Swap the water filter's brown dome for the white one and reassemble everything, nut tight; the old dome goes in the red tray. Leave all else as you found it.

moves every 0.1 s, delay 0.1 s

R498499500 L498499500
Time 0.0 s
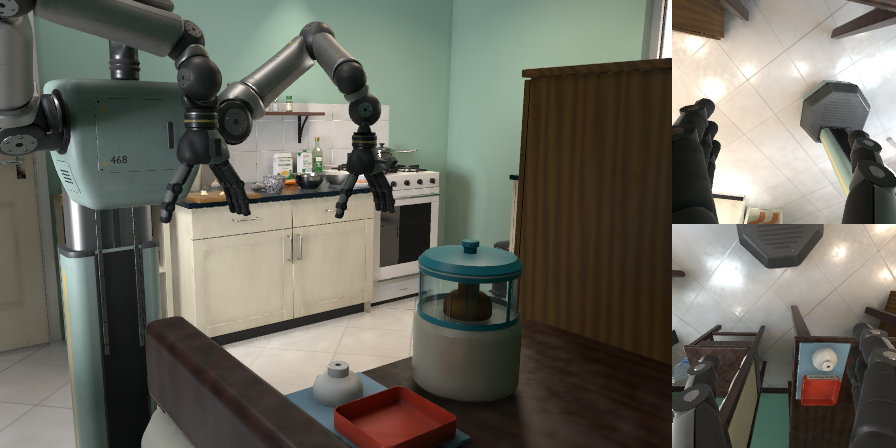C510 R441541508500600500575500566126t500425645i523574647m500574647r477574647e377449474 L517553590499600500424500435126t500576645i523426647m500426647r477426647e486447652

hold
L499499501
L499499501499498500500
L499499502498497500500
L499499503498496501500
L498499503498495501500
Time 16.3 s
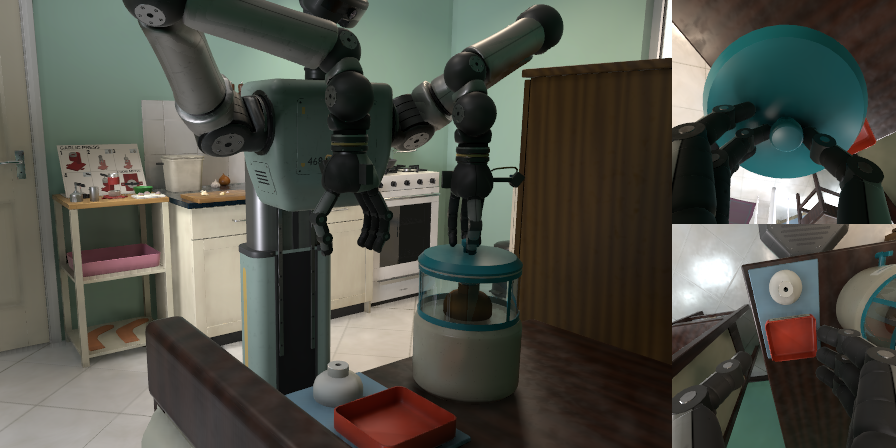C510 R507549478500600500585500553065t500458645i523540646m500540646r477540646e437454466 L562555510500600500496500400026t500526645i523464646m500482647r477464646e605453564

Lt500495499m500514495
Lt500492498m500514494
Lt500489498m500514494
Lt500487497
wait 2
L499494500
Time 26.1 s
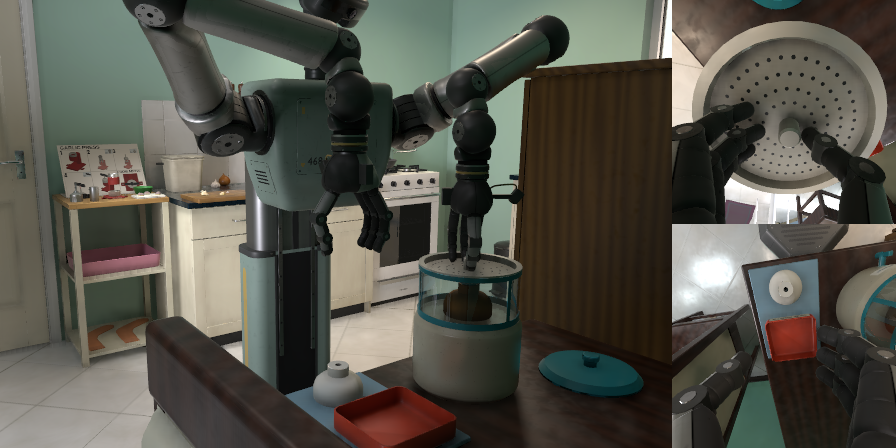C510 R507549478500600500585500553065t500458645i523540646m500540646r477540646e437454466 L563563510500600500496500400031t500525645i523463646m500477646r477463646e608458560

Lt500495500m500512497
Lt500493500m500511497
Lt500491499m500511496
Lt500490498m500512495
Lt500489497m500512495
Lt500489496
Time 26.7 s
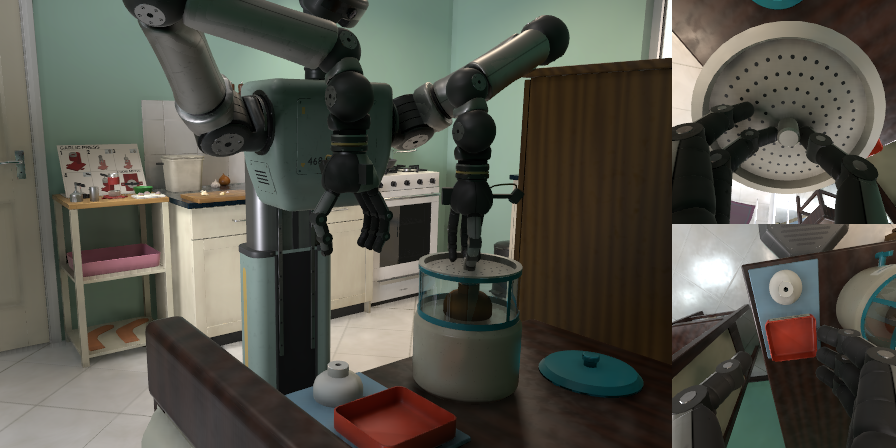C510 R507549478500600500585500553065t500458645i523540646m500540646r477540646e437454466 L563563510500600500496500400017t500522646i523463646m500488643r477463646e608458561

Lt500488495
Lt500488494
L500499502t500487493
L500495502
L500490501
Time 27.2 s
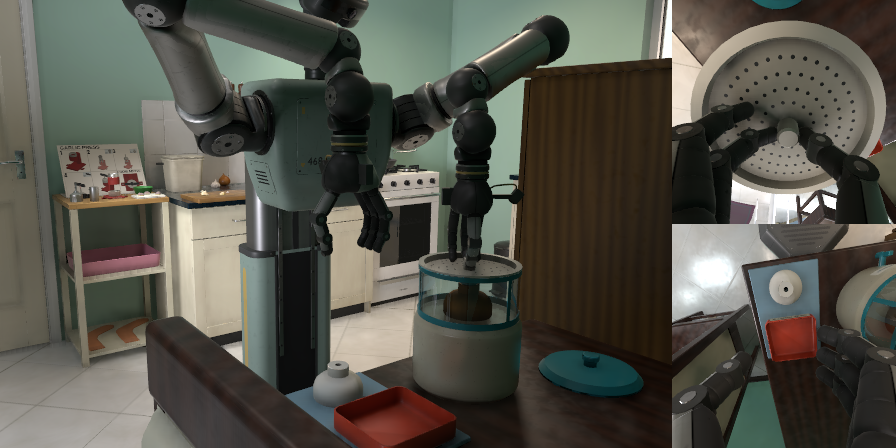C510 R507549478500600500585500553065t500458645i523540646m500540646r477540646e437454466 L563563510500600500496500400016t500522645i523463646m500488643r477463646e608458561

L500487501
L500484500
L501478499
L503473496
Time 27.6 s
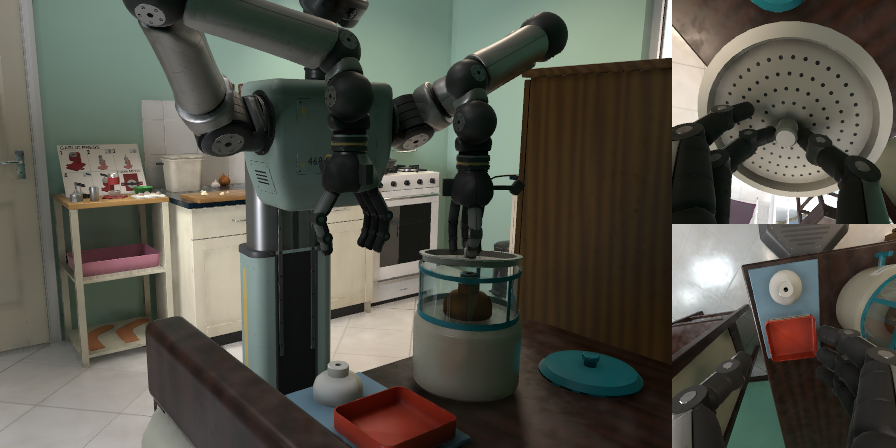C510 R507549478500600500585500553065t500458645i523540646m500540646r477540646e437454466 L563558510500600500496500400016t500520643i523463646m500486644r477463646e607456563

L510477489
L518486482e495494499
L528496473e495499493
L534502466
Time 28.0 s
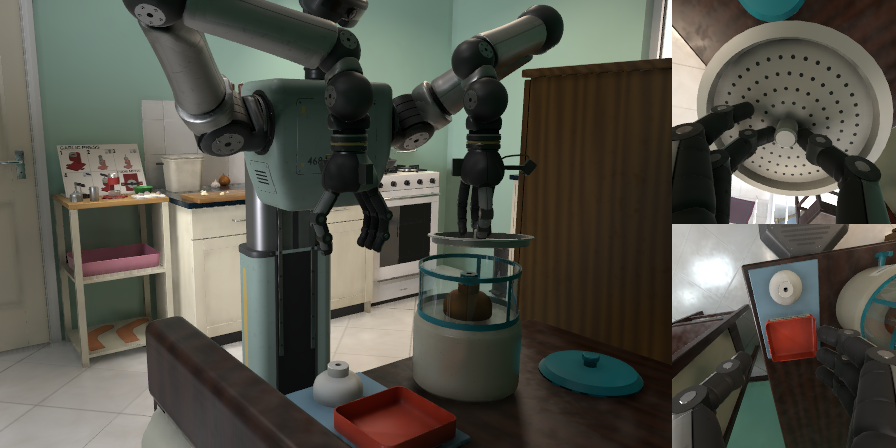C510 R507549479500600500585500553065t500458645i523540646m500540646r477540646e437454466 L568549505500600500496500400016t500520643i523463646m500486644r477463646e606452565

L537505464
L538505463
L537506463
L537507463
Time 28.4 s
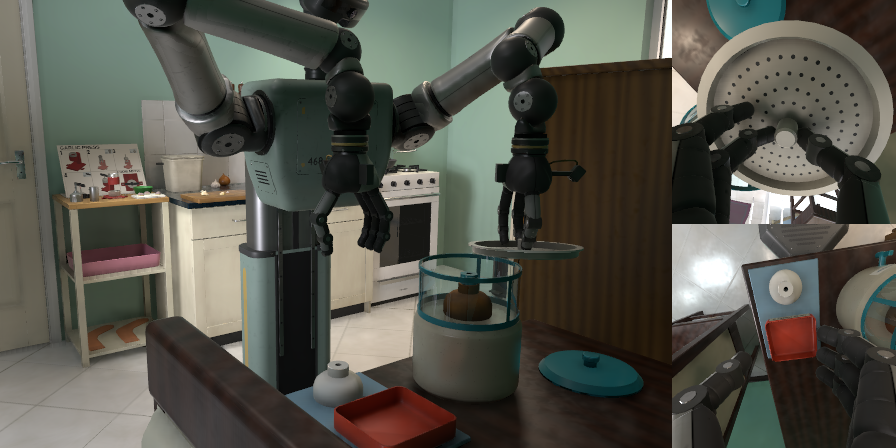C510 R507549478500600500585500553065t500458645i523540646m500540646r477540646e437454466 L584551489499600501496501400016t500520643i523463646m500486644r477463646e604455558

L534510467
L530515471
L522528478499500499500
L514541486e501535479
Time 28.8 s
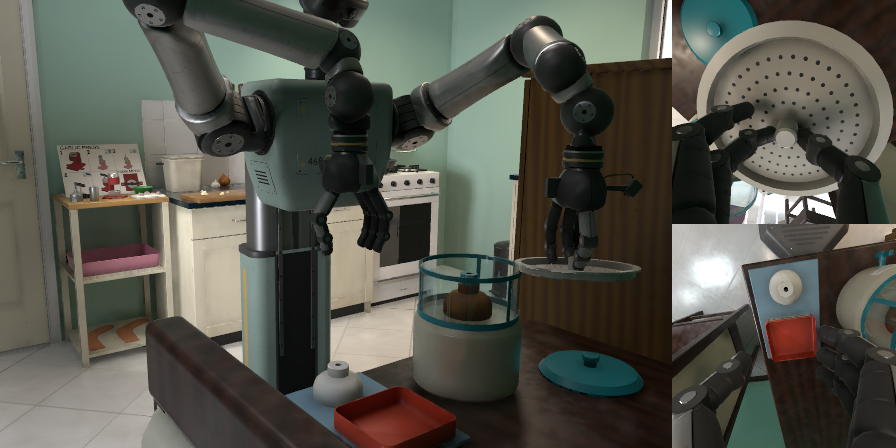C510 R507549478500600500585500553065t500458645i523540646m500540646r477540646e437454466 L599556474499600501496501400016t500520643i523463646m500486644r477463646e599462547

L510549491e505542482
L509552492e503544483
L508552493e500544484
L506552495e498544486
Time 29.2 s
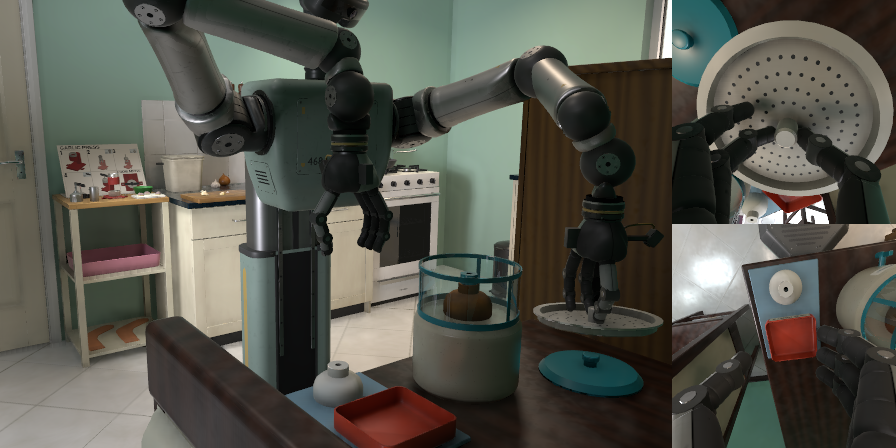C510 R507549478500600500585500553065t500458645i523540646m500540646r477540646e437453466 L604577468500600500496500400016t500520643i523463646m500486644r477463646e601478539

L503552497
L501551500
L500544501
L499535501e494532493
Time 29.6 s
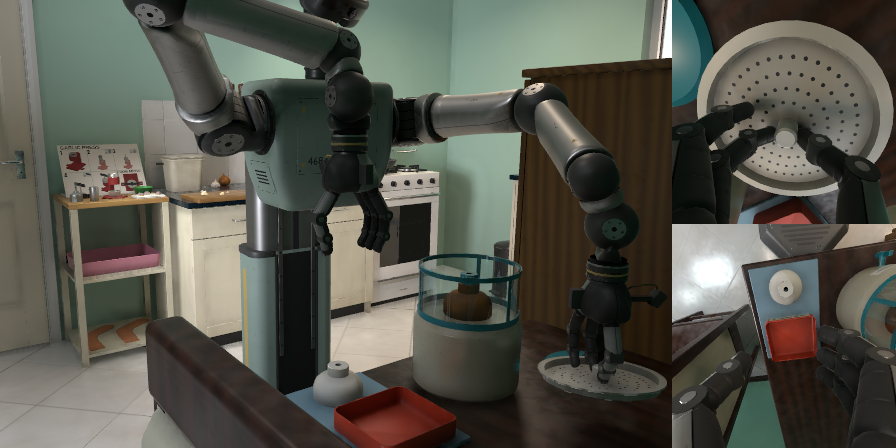C510 R507549478500600500585500553065t500458645i523540646m500540646r477540646e437453466 L606600466500600500496500400016t500520643i523463646m500486644r477463646e600495534

L500518501
L500506502
hold
L499498502
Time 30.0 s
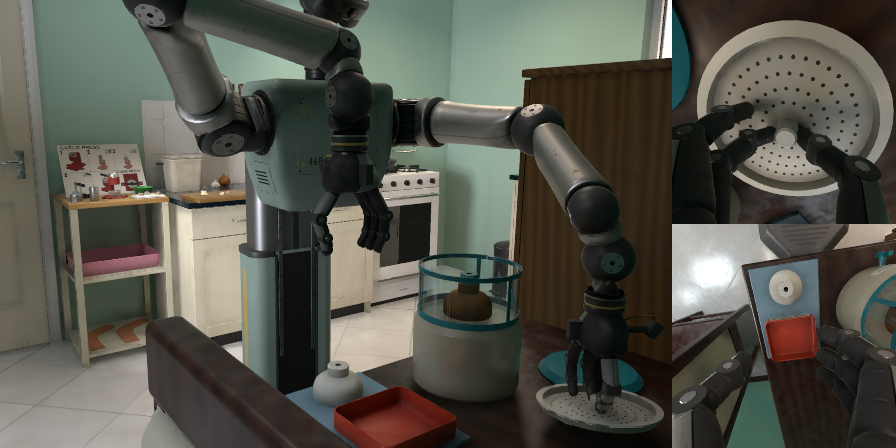C510 R507549478500600500585500553065t500458645i523540646m500540646r477540646e437454466 L607610466500600500496500400016t500520643i523463646m500486644r477463646e598504533

L499500502
L499510501
L500519501
L500519501
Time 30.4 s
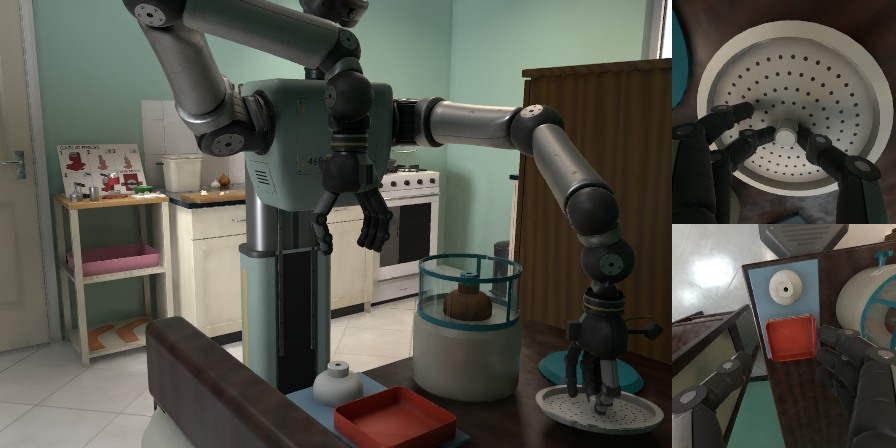C510 R507549478500600500585500553065t500458645i523540646m500540646r477540646e437454466 L606612466500600500496500400016t500520643i523463646m500486644r477463646e598505533

L499513501
L499506502
hold
hold
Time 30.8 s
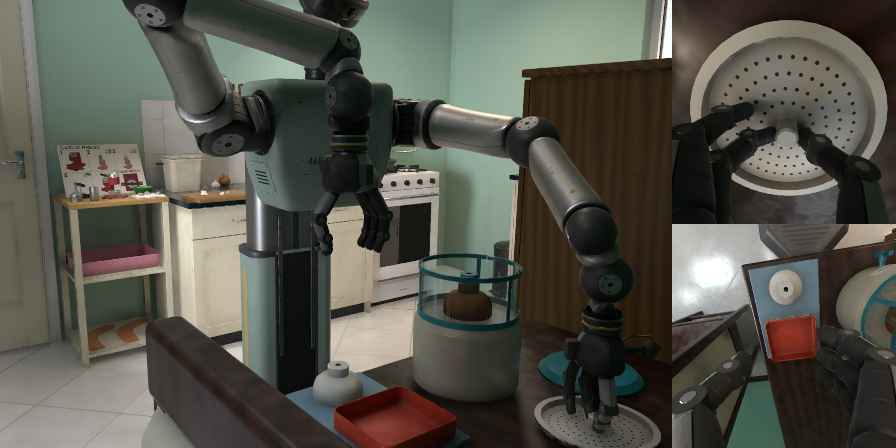C510 R507549478500600500585500553065t500458645i523540646m500540646r477540646e437454466 L606619466500600500496500400016t500521643i523463646m500487643r477463646e596510532

hold
Lt500511500m500494499
Lt500516500
Lt500516499m500494498
Lt500513500m500490501
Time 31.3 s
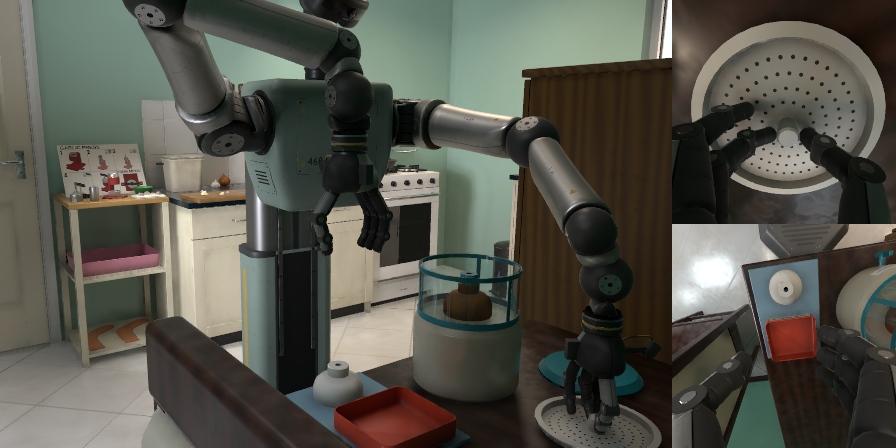C510 R507549478500600500585500553065t500458645i523540646m500540646r477540646e437454466 L606619466500600500496500400026t500527643i523463646m500484642r477463646e596510532

Lt500504501m500486503
Lt500499501
Lt500497501m500493502
Lm500496502
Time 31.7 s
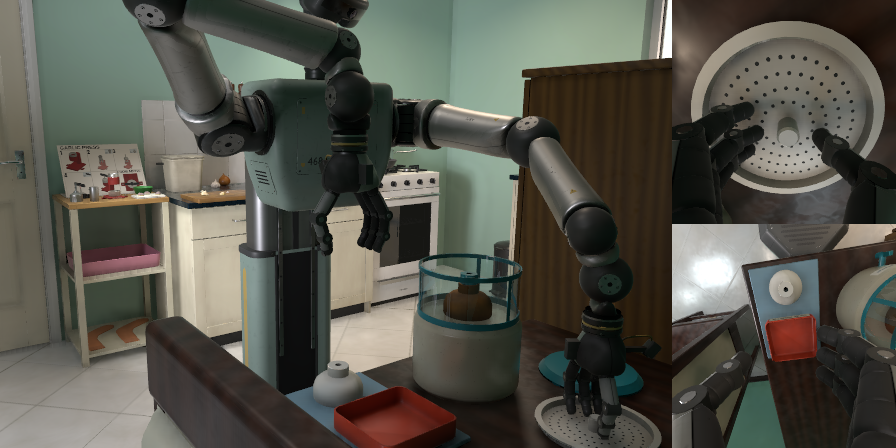C510 R507549478500600500585500553065t500458645i523540646m500540646r477540646e437454466 L606619466500600500496500400049t500537644i523463646m500471644r477463646e596509532

hold
Lt500499501m500499501
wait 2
L499487502t500498500i500503500m500502500r500503500
L499472502500501500500i500505500r500505500
L497459504500506500500
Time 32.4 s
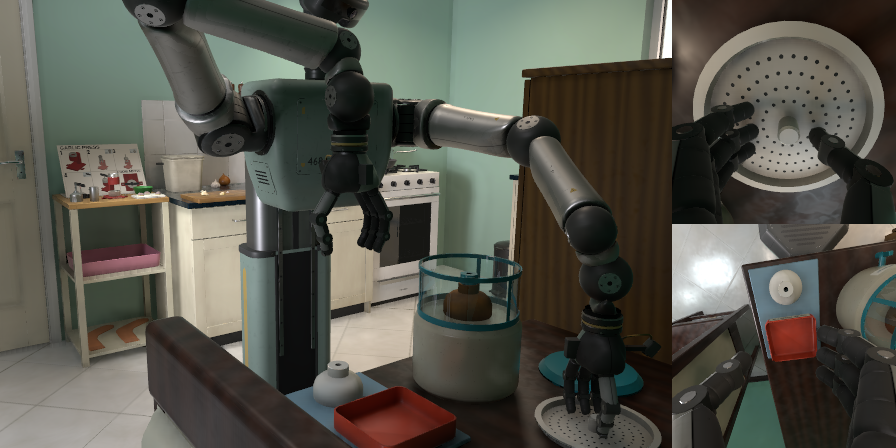C510 R507549478500600500585500553065t500458645i523540646m500540646r477540646e437454466 L606617466500600500496500400049t500534645i523463646m500467646r477464646e597508532

L494452506500512500500i500500501r500500501
L492448509500519500500t500494499i500501500m500503500r500501500
L490447511501525500500t500499500i500501500m500501500
L488448512501530500500t500498500
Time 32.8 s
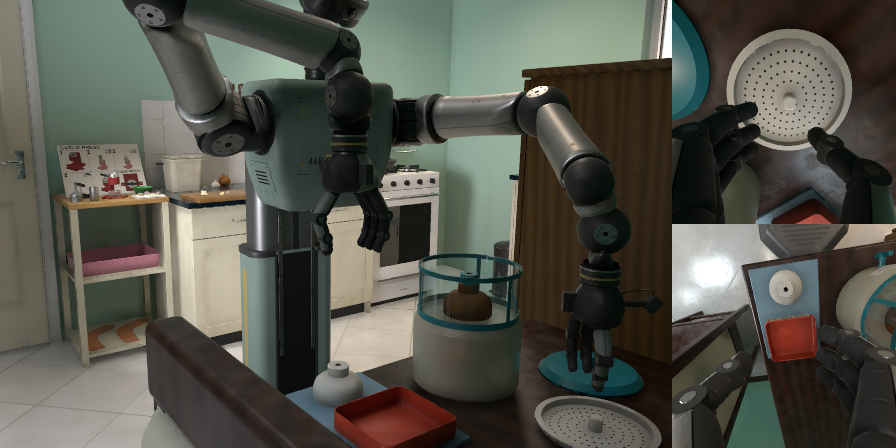C510 R507549478500600500585500553065t500458645i523540646m500540646r477540646e437454466 L604597468500600499478499402045t500532645i523466647m500469646r477467647e602493537

L487449514501533500500t500502500i500502500m500499500r500502500
L484451516501535500500
L482452518501538500500
L480454520501539500500i500501500
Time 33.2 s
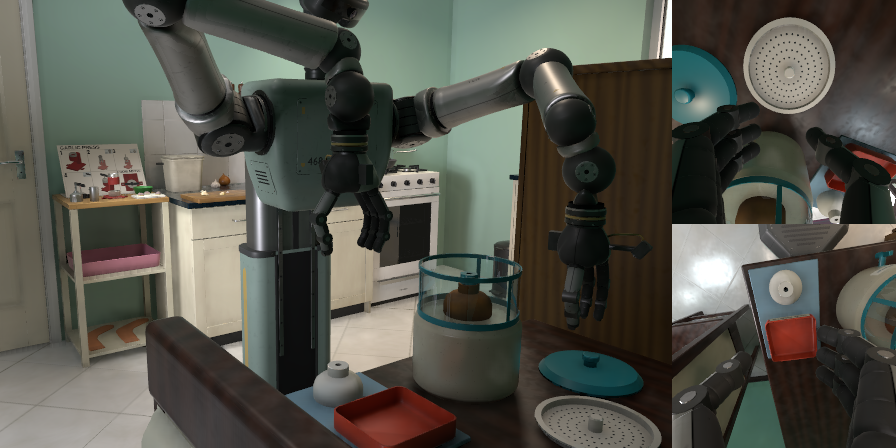C510 R507549478500600500585500553065t500458645i523540646m500540646r477540646e437454466 L599574474501600500434500425045t500532645i523468646m500469646r477469646e604474544

L478456522501539501500
L472466527501539501500
L467475533500540500500e497472522
L464483536500538500500
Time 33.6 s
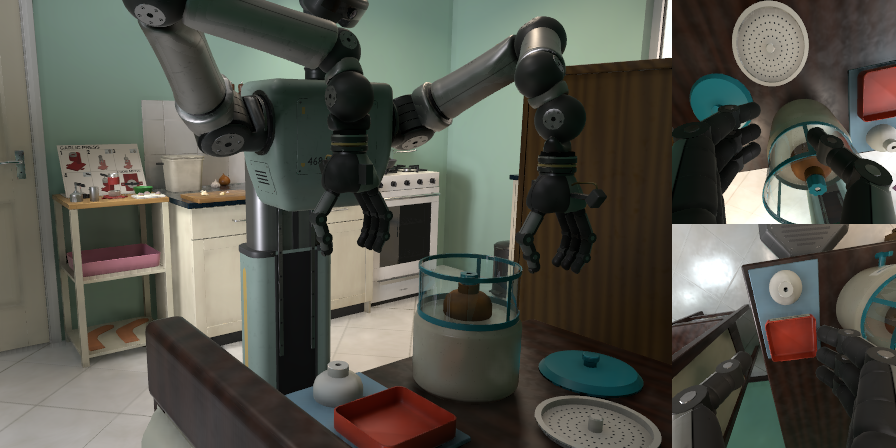C510 R507549478500600500585500553065t500458645i523540646m500540646r477540646e437454466 L588556483500600500403500476046t500533645i523469646m500469646r477469646e603459554

L463486538501536500500
L463488536501534501500
L465490534501531501500
L472497528501527500500
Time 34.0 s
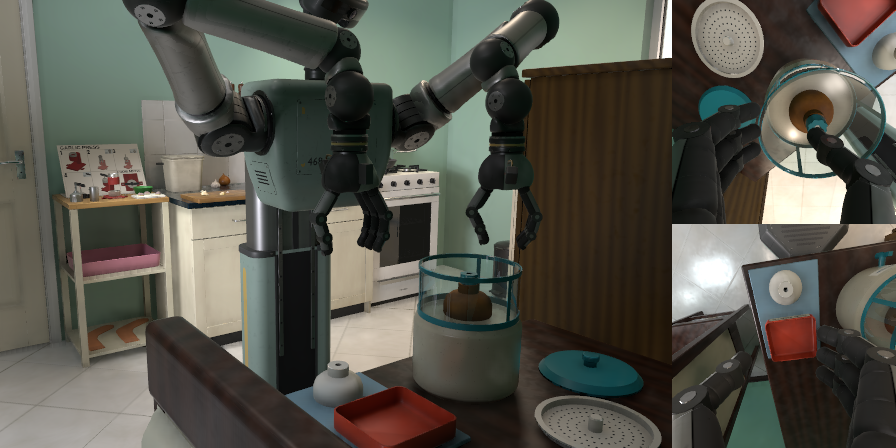C510 R507549479500600500585500553065t500458645i523540646m500540646r477540646e437454466 L572549499501600499405501532046t500533645i523469646m500469646r477469646e603450564

L479505521501523500500
L488515512501513501500
L494520505500505501500e501507491
L498514502
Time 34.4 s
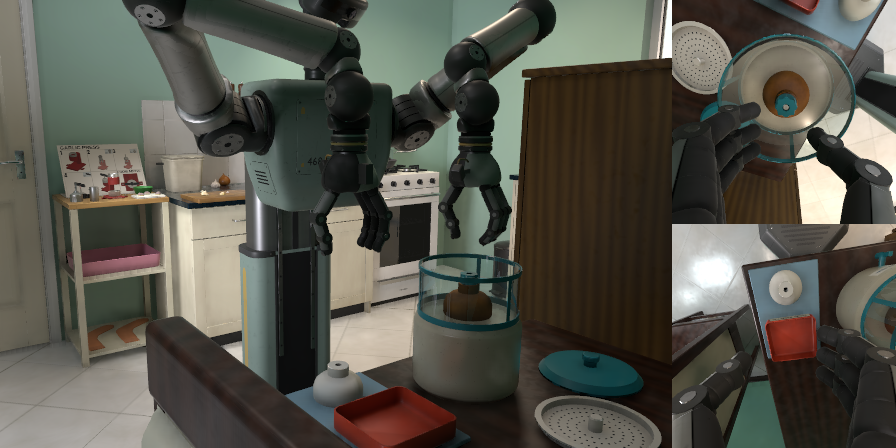C510 R507549479500600500585500553065t500458645i523540646m500540646r477540646e437454466 L563552508501600500420500561046t500533645i523469646m500469646r477469646e603448565

hold
L499499502
hold
L499501501
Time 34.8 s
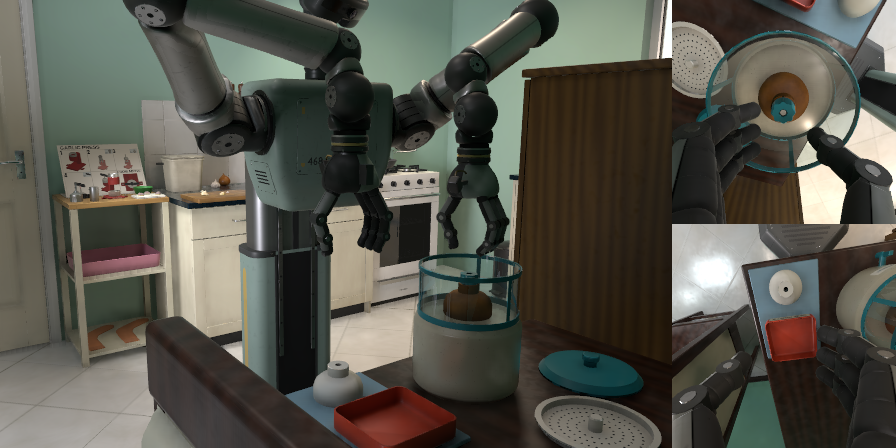C510 R507549478500600500585500553065t500458645i523540646m500540646r477540646e437454466 L563555509500600500421500561046t500533645i523469646m500469646r477469646e603449564

L500509501
L501519501
L501526502
L501527502
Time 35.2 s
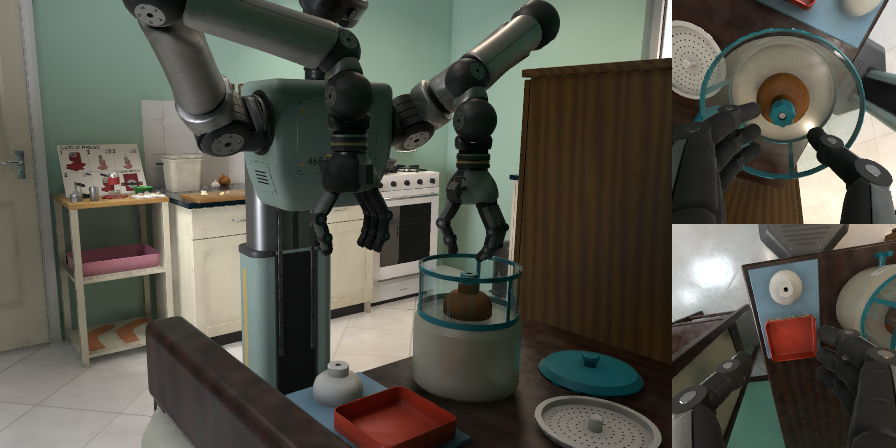C510 R507549478500600500585500553065t500458645i523540646m500540646r477540646e437454466 L563560509500600500421500561046t500533645i523469646m500469646r477469646e604451562

L500521502
L500515501
L499508501
hold
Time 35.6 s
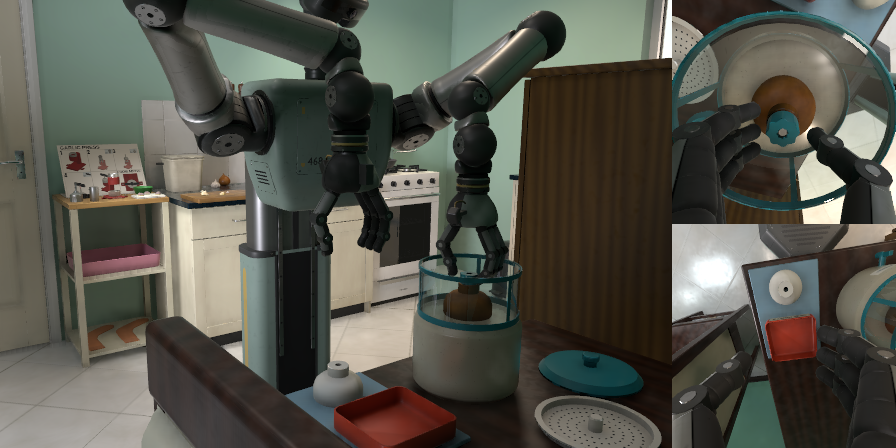C510 R507549478500600500585500553065t500458645i523540646m500540646r477540646e437454466 L563570509500600500421500561046t500533645i523469646m500469646r477469646e605457557

hold
L500499501
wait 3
L500500501
hold
L500499501
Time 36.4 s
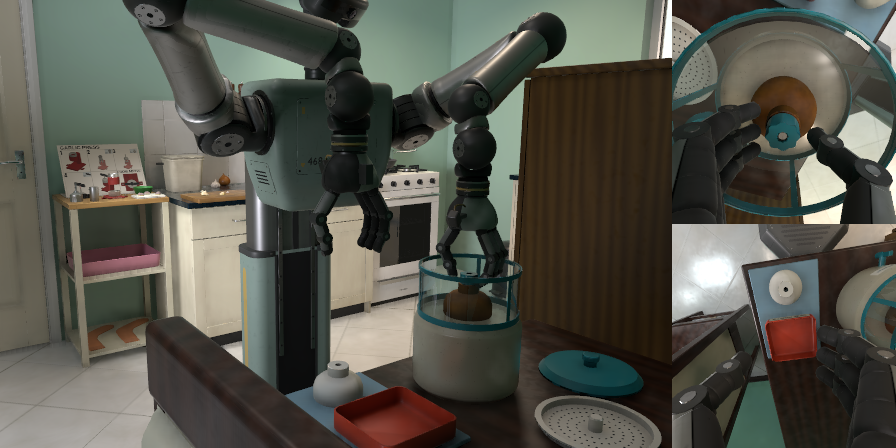C510 R507549478500600500585500553065t500458645i523540646m500540646r477540646e437454466 L563570509500600500421500561046t500533645i523469646m500469646r477469646e605458557

L500499501
hold
Lt500497500i500503500m500503500r500503500
Lt500494500i500507500m500506500r500507500
L500499501500499500500t500490500i500510500m500510500r500510500
Lt500489500i500511500m500511500r500511500
L499499501500499500500t500497500i500501500m500501500r500501500
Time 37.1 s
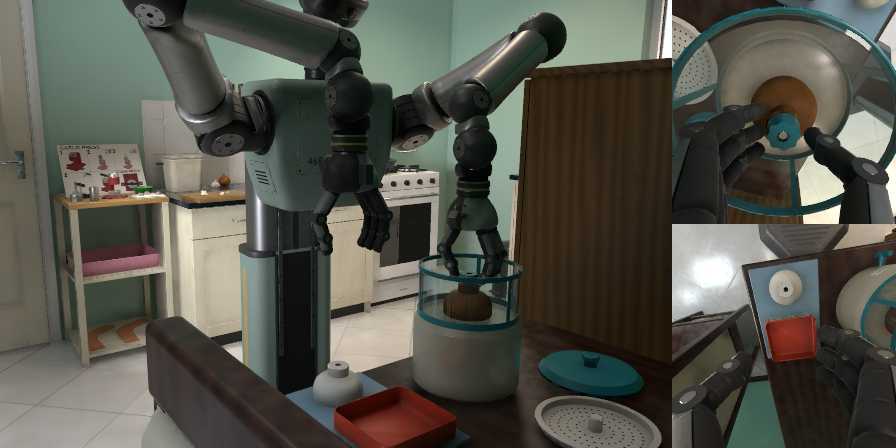C510 R507549478500600500585500553065t500458645i523540646m500540646r477540646e437454466 L563570509500600500421500561036t500528645i523475647m500474646r477475647e605458557

Lt500490497i500504499m500504499r500504499
L499500501500493500500t500482493i500508497m500510497r500508497
L500500501500482500500t500477490i500512496m500514496r500512496
L500499500500469500500m500515495e501503499
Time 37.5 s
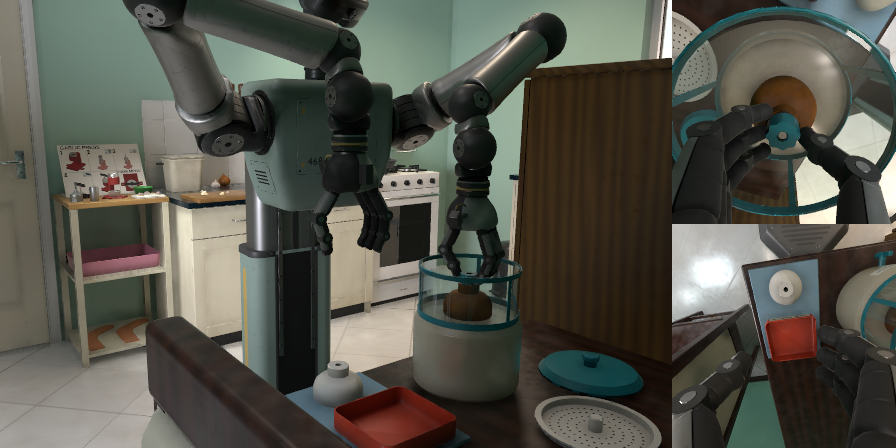C510 R507549478500600500585500553065t500458645i523540646m500540646r477540646e437454466 L563570509500600500418500557027t500521644i523482645m500477647r477482645e605458557

L501499500500456500500t500478490i500508498m500519494r500507498
L502499500499448500500t500478490m500520494
L502499501499445500500
L502499501500445500500i500505498e504506499
